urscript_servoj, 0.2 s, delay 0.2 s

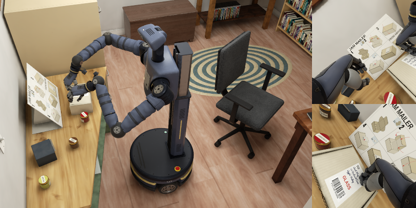R joints 88 46 -90 92 79 -60 19, 601 -186 103, -12 -7 -99, 86 49 -14, 0, tips 13 39 123, 22 47 125, 4 49 124, -13 51 122, -28 53 110. L joints 59 17 -50 112 19 -94 49, 583 21 206, 33 -6 -94, -93 16 -33, 22, tips 15 -29 124, 21 -66 125, 4 -65 125, -13 -66 121, -28 -68 109. Torso joints 610. Base. Camera 412 1488 1513, -17 -70 -69, -98 22 1
servoj([1.5348, 0.8008, -1.5793, 1.6097, 1.3853, -1.0545, 0.3342]) # right
rq_move(255) # right
set_thumb([0.013, 0.039, 0.123]) # right
set_index([0.022, 0.047, 0.125]) # right
set_middle([0.004, 0.049, 0.124]) # right
set_ring([-0.013, 0.051, 0.122]) # right
set_little([-0.028, 0.053, 0.110]) # right
servoj([1.0348, 0.3048, -0.8737, 1.9590, 0.3292, -1.6330, 0.8483]) # left
rq_move(197) # left
set_thumb([0.015, -0.029, 0.124]) # left
set_index([0.021, -0.066, 0.125]) # left
set_middle([0.004, -0.065, 0.125]) # left
set_ring([-0.013, -0.066, 0.121]) # left
set_little([-0.028, -0.068, 0.109]) # left
set_torso([0.610])
set_base([0.000, 0.000, 0.0000])

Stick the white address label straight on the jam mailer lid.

servoj([1.6112, 0.8538, -1.5293, 1.6665, 1.3878, -1.1054, 0.3895]) # right
rq_move(123) # right
set_thumb([0.013, 0.013, 0.124]) # right
set_index([0.022, 0.081, 0.126]) # right
set_middle([0.005, 0.076, 0.125]) # right
set_ring([-0.012, 0.076, 0.121]) # right
set_little([-0.029, 0.077, 0.110]) # right
servoj([1.0275, 0.3067, -0.8784, 1.9611, 0.3224, -1.6278, 0.8512]) # left
rq_move(123) # left
set_thumb([0.015, -0.015, 0.124]) # left
set_index([0.021, -0.080, 0.125]) # left
set_middle([0.004, -0.079, 0.125]) # left
set_ring([-0.013, -0.080, 0.122]) # left
set_little([-0.028, -0.082, 0.109]) # left
set_torso([0.614])
set_base([0.000, 0.000, -0.0003])
